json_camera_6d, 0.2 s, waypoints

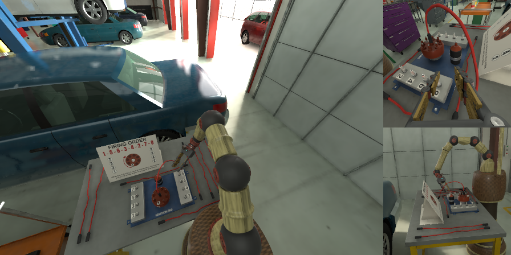R -111 301 973, -58 81 2, -68 -50 54, 42. Base. Camera 1013, 0 -70 -72
{"arm": {"position": [-0.111, 0.301, 0.973], "rotation": [-0.448, -0.298, -0.843, -0.680, -0.499, 0.538], "gripper": 0.042}, "base": [0.000, 0.000, 0.000]}

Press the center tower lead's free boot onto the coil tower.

{"arm": {"position": [-0.101, 0.269, 1.021], "rotation": [-0.531, -0.157, -0.833, -0.705, -0.464, 0.537], "gripper": 0.042}, "base": [0.000, 0.000, 0.000]}
